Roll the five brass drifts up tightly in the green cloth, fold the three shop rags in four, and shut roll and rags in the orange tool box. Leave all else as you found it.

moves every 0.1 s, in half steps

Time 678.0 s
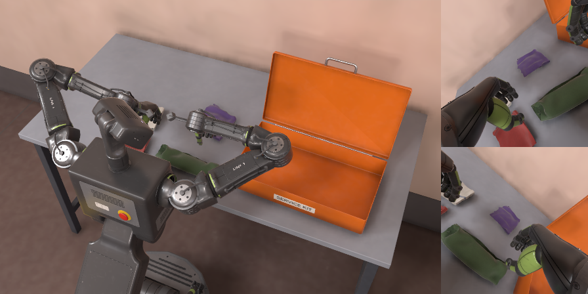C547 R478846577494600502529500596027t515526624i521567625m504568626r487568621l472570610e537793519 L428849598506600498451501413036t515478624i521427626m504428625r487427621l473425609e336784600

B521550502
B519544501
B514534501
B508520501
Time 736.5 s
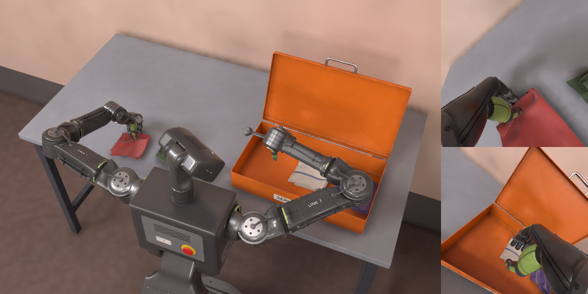C547 R547840552499600504539497592030t515524624i521569625m504569625r487570621l472572609e596795478 L404886620502599489463491408002t515465626i522447626m503449626r487452621l472451610e355814542

Lt500486496i499507497m501502498
Lt501478493i498510496m501504497
Lt502473490i498513495m501505496
hold
hold
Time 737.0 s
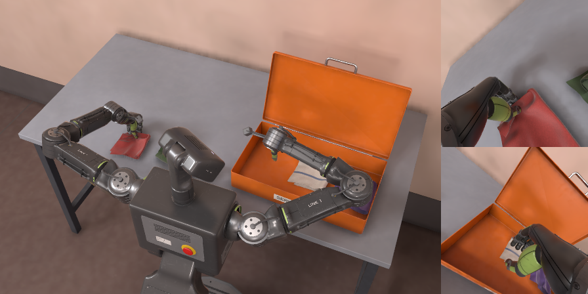C547 R547840552499600504539497592030t515524624i521569625m504569625r487570621l472572609e596795478 L404886620502599489463491408000t515461625i520446627m504448626r487452621l472451610e355814542

hold
hold
hold
hold
L502500497
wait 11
L501496496
L501488496
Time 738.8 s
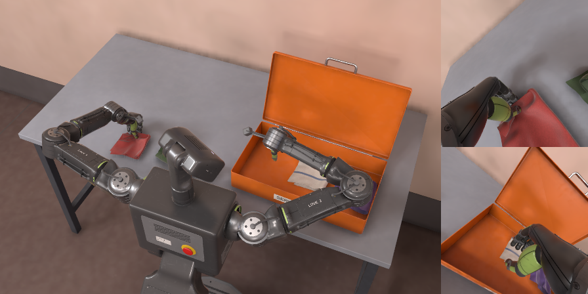C547 R547840552499600504539497592030t515524624i521569625m504569625r487570621l472572609e596795478 L404885620501599489463491408000t515461625i520446627m504448626r487452621l472451610e355814542

L499480494
L499472494
L499470494
L500470493
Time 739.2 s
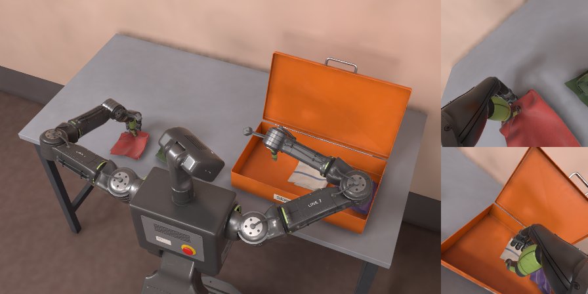C547 R546840552499600504539497592030t515524624i521569625m504569625r487570621l472572609e596795478 L404881619502599489463491408000t515460625i520446627m504448626r487453621l472451610e353814540

L500474493
L501478496
L500482497
L500486497
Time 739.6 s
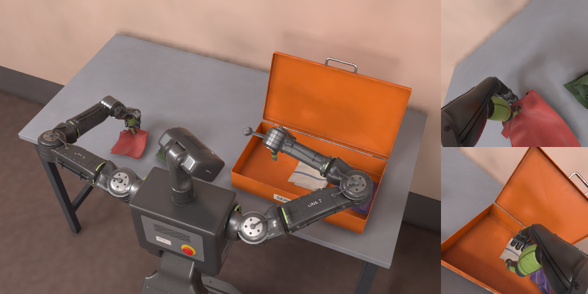C547 R546840552499600504539497592030t515524624i521569625m504569625r487570621l472572609e596795478 L404877619502599489463491408000t515460625i520446627m504448626r487453621l472451610e353815539

hold
hold
hold
L501492496
L500486493
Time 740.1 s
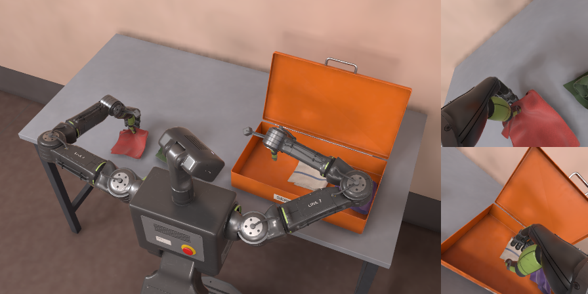C547 R546840552499600504539497592030t515524624i521569625m504569625r487570621l472572609e596795478 L403876618501599489463491408000t515460625i520446627m504448626r487453621l472451610e352815538

L499478492
L498472489
L496470488
L496472488
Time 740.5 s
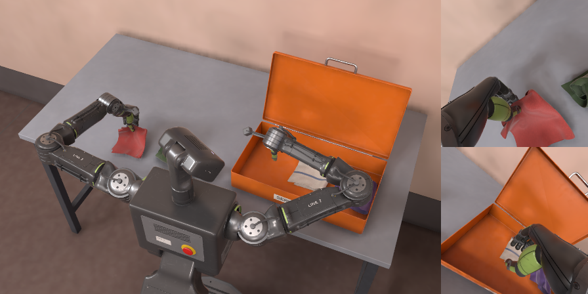C547 R546840552499600504539497592030t515524624i521569625m504569625r487570621l472572609e596795478 L403871617502599490463491408000t515460625i520446627m504448626r487453621l472451610e351815536

L497474490
L499478492
L499484492
L499486494
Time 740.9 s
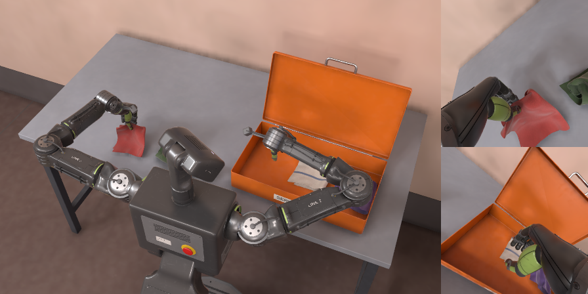C547 R546840552499600504539497592030t515524624i521569625m504569625r487570622l472572609e596795478 L402867615502599489463491408000t515460625i520446627m504448626r487453621l472451610e350816534

hold
hold
hold
L502494497
L500480490
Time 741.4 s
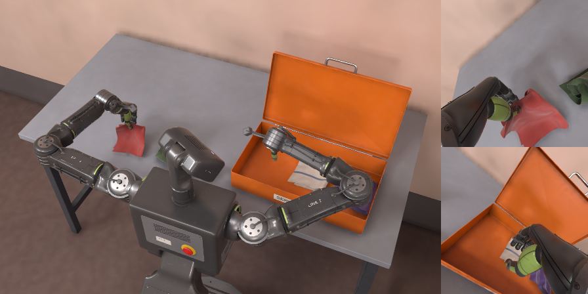C547 R546840552499600504539497592030t515524624i521569625m504569625r487570621l472572609e596795478 L402866615501599489463491408000t515460625i520446627m504448626r487453621l472451610e350816534

R502498497 L496460485
R505498493 L493440478501500498500
R507498493 L491426474
R507498493 L494424477503502500500
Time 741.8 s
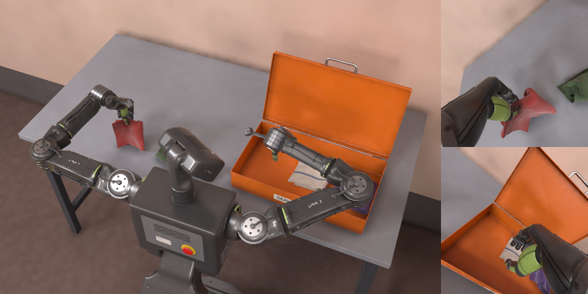C547 R547840551499600504539497592030t515524624i521569625m504569625r487570622l472572609e596795477 L400854611502599490463492407000t515460625i520446627m504448626r487453621l472451610e349817531

R509498494 L498430482
R512498494 L506434487503500500500
R512498494 L519438491
R515498493 L538440488501500498500
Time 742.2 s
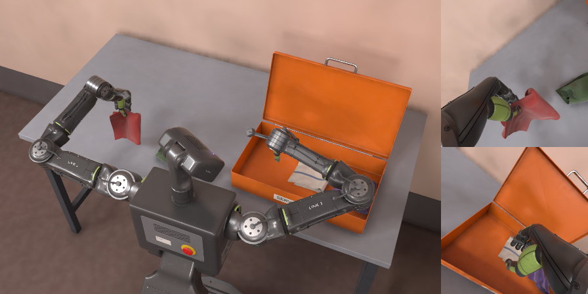C547 R549839550499600504539497592030t515524624i521569625m504569625r487570622l472572609e597796475 L401841608503600492463494407000t515460625i520446627m504448626r487453621l472451610e349815532

R517498493 L556442483
R520498489 L569448478503500500500
R520500489 L576454475
R521500491 L576464475503500500500
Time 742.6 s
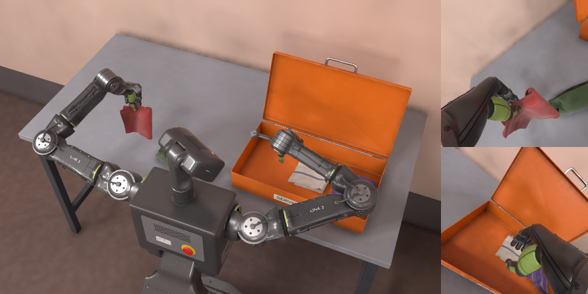C547 R553839549499600504539497592030t515524624i521569625m504569625r487570621l472572609e598797471 L415830604503600494462496407000t515460625i520446627m504448626r487453621l472451610e352810538

R522498489 L574476474
R522498489 L571486476e520468524
R522498489 L569492478e523468526
R525498488 L569492478501500498500e526472528
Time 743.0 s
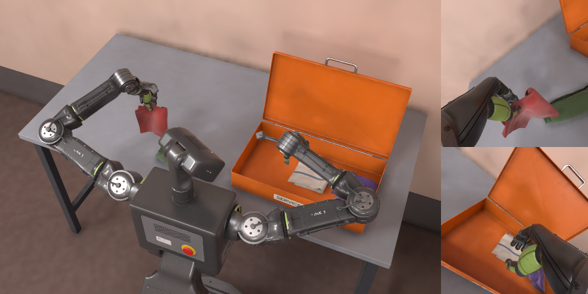C547 R558839547499600504539497592030t515524624i521569625m504569625r487570622l472572609e600800466 L431826599503600495462497407000t515460625i520446627m504448626r487453621l472451610e357803544

R528498488 L571494476503502500500e529472528
R528498488 L572492475
R528498488 L572494475
R529498486 L573496476
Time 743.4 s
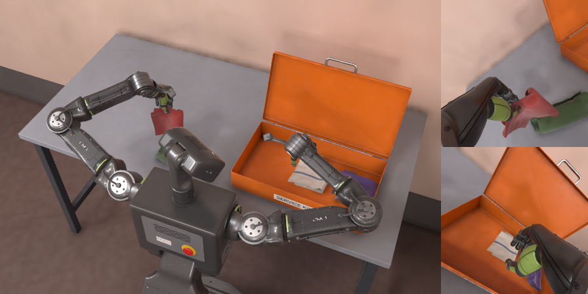C547 R564839545499600504539497592030t515524624i521569625m504569625r487570621l472572609e601802460 L446825595503600496462498408000t515460625i520446627m504448626r487453621l472451610e365797550

R529498486 L573496476501500498500
R529498486 L574494474
R529498486 L574496474e557464530
R529498486 L574496474503502500500e559464527
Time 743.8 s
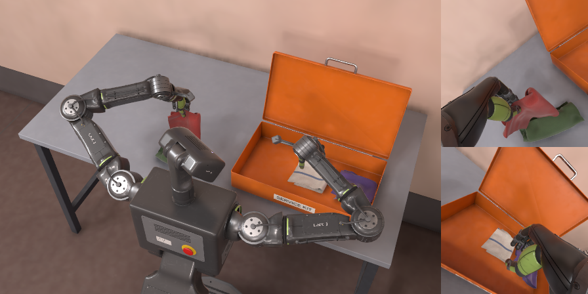C547 R570839542499600504539497592030t515524624i521569625m504569625r487570621l472572609e601805453 L463825590504600497462498408000t515460625i520446627m504448626r487453621l472451610e376789558

R529498486 L573496473e564464523
R528498485 L571498472
R528498485 L573496473
R526498487 L572496470
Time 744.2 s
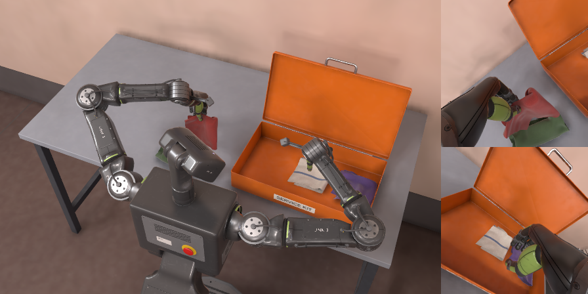C547 R577839539499600504539497592030t515524624i521569625m504569625r487570622l472572609e601808448 L479824584504600498461499408000t515460625i520446627m504448626r487453621l472451610e391783563

R525498488 L571498469503500500500
R524498490 L570498471e573472507
R522498489 L568498470
R521498488 L568500470
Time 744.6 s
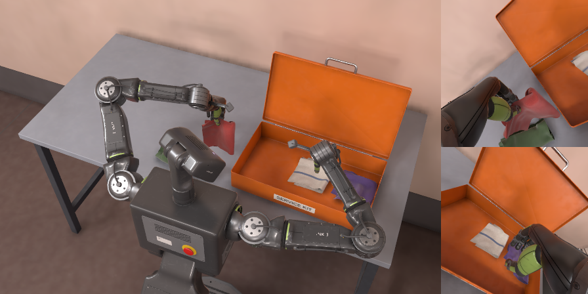C547 R583840537499600504539497592030t515524624i521569625m504569625r487570621l472572609e600810443 L495824578503600499461500408000t515460625i520446627m504448626r487453621l472451610e407777565

R521496488 L567502471500502500500
R520496489 L567504471
R519496491 L565506470e573488493
R519498491 L566506468e573488490
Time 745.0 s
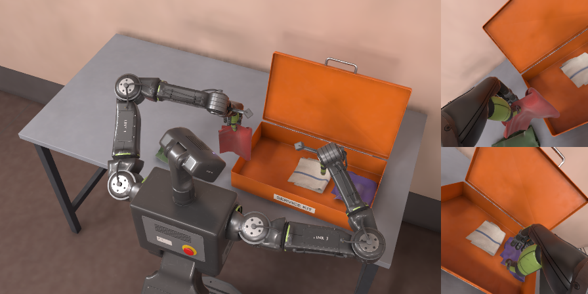C547 R588840535499600504539497592030t515524624i521569625m504569625r487570621l472572609e600812440 L510826572503600498460500408000t515460625i520446627m504448626r487453621l472451610e423775565

R520496489 L568506470e574494489
R520498489 L567508471e574500489
R519498491 L564510472e572502485
R516498492 L557508474
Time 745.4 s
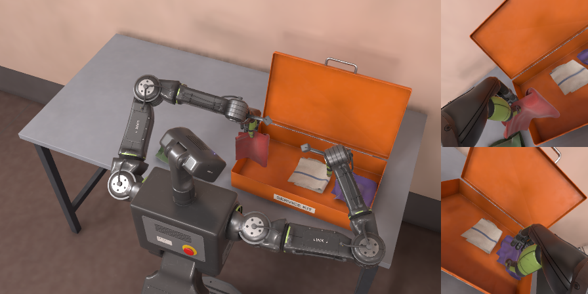C547 R592840533499600504539497592030t515524624i521569625m504569625r487570621l472572609e599813437 L525828566503600499460500408000t515460625i520446627m504448626r487453621l472451610e439774562

R512496494 L548506477
R508496496 L535504481501502498500
R503496495 L524502487
L510500492
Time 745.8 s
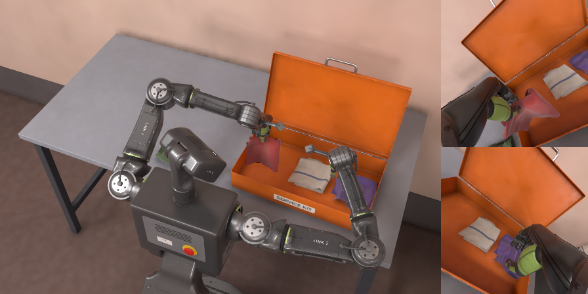C547 R595840532499600504539497592030t515524624i521569625m504569625r487570621l472572609e599813436 L534829562503600499460500409000t515460625i520446627m504448626r487453621l472451610e448775560

hold
hold
R498498499 L497498500
hold
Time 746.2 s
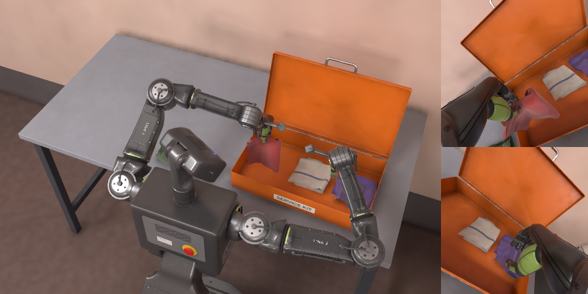C547 R595839532499600504539497592030t515524624i521569625m504569625r487570621l472572609e599813436 L535829562503600499460500409000t515460625i520446627m504448626r487453621l472451610e448775560

hold
hold
hold
hold
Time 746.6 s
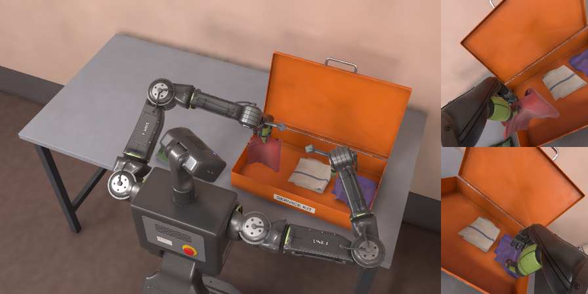C547 R595840532499600504539497592030t515524624i521569625m504569625r487570621l472572609e599813436 L535829562503600499460500409000t515460625i520446627m504448626r487453621l472451610e448775560

hold
hold
hold
hold
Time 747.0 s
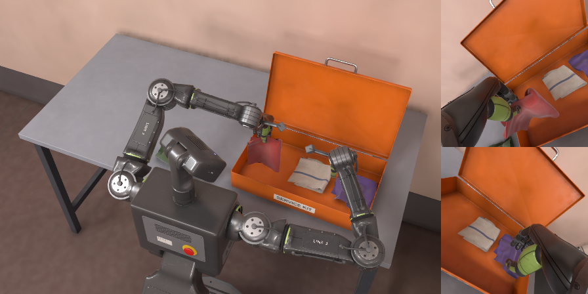C547 R595840532499600504539497592030t515524624i521569625m504569625r487570621l472572609e599813436 L535829562503600499460500409000t515460625i520446627m504448626r487453621l472451610e448775560

hold
hold
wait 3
L498506499
L499516502497500500500
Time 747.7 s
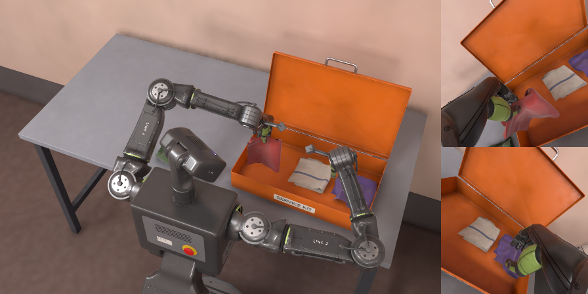C547 R595839532499600504539497592030t515524624i521569625m504569625r487570621l472572609e599813436 L535830562503600499460500409000t515460625i520446627m504448626r487453621l472451610e448776560

L499526504
L498534506496500502500
L499538504496500502500e511516505
L500538503494500501500e508516506
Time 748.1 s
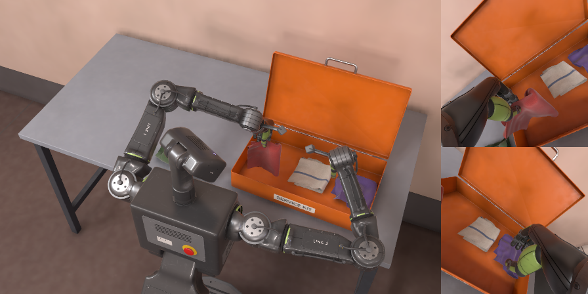C547 R595840532499600504539497592030t515524624i521569625m504569625r487570621l472572609e599813436 L535836563502600496460497409000t515460625i520446627m504448626r487453621l472451610e450779561

L500538503494500501500
L498538503494500501500
L498538503495500504500
L499538504493500503500
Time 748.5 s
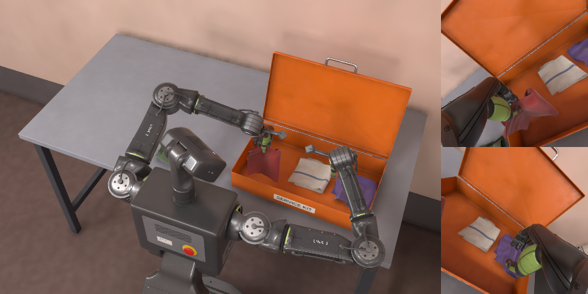C547 R595840532499600504539497592030t515524624i521569625m504569625r487570621l472572609e599813436 L536846564500600492460492409000t515460625i520446627m504448626r487453621l472451610e451784563

L503538507493500503500
L502534511493500503500
L503532517492500504500
L505532521490500503500
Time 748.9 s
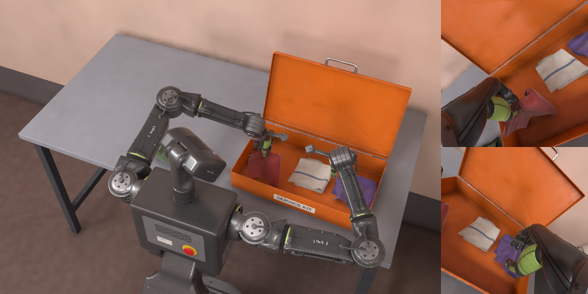C547 R595840532499600504539497592030t515524624i521569625m504569625r487570621l472572609e599813436 L537853566498599487460487409000t515460625i520446627m504448626r487453621l472451610e453790565

L508528523
L509526526497500500500e513516499
L510522527e516518499
L509520529e514534505
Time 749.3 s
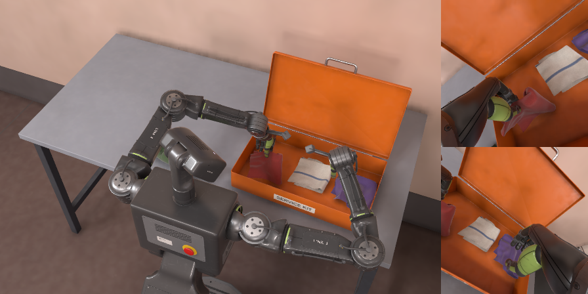C547 R595839532499600504539497592030t515524624i521569625m504569625r487570621l472572609e599813436 L539860572496598482460482410000t515460625i520446627m504448626r487453621l472451610e455795566

L509520529e510540507
L508522530503500500500e510546507
L510524527505500496500e508546506
L509526526506500495500e508548506
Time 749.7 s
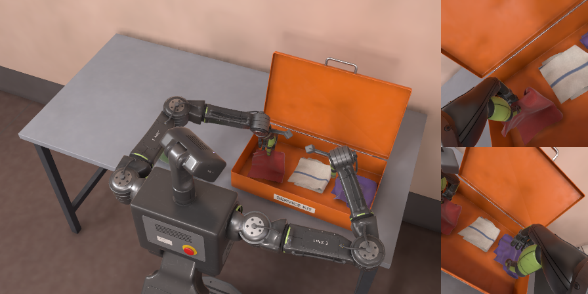C547 R595840532499600504539497592030t515524624i521569625m504569625r487570621l472572609e599813436 L542866578497599484460484410000t515460625i520446627m504448626r487453621l472451610e456804568

L509524526508500496500e508544503
L509524526508500496500e509546501
L508524523508500496500e510544500
L507524525510500497500e507544500
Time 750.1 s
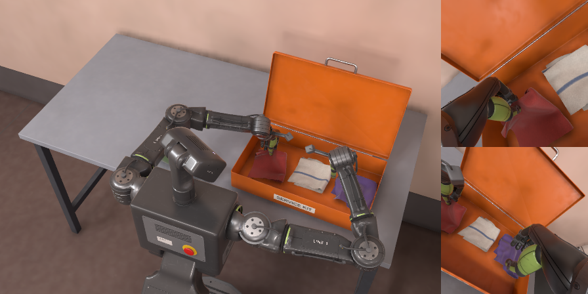C547 R595840532499600504539497592030t515524624i521569625m504569625r487570622l472572609e599814436 L544872584499599489460490409000t515460625i520446627m504448626r487453621l472451610e457814568

Re502500501 L507524525512500494500e504542498
L507526525513500492500e501546498
L507524525515500493500e505540496
L507524525517500493500e508530496
